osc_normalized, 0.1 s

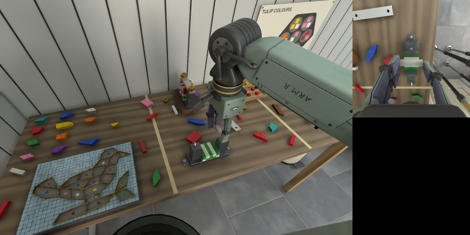R 487 -235 130, 0 -9 -100, -100 0 0, 49. Base. Camera 234 -24 485, 67 -21 -71, -30 -95 0

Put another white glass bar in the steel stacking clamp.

[0.000, 0.008, -0.054, 0.000, 0.000, 0.000, 0.28, 0.000, 0.000, 0.000]
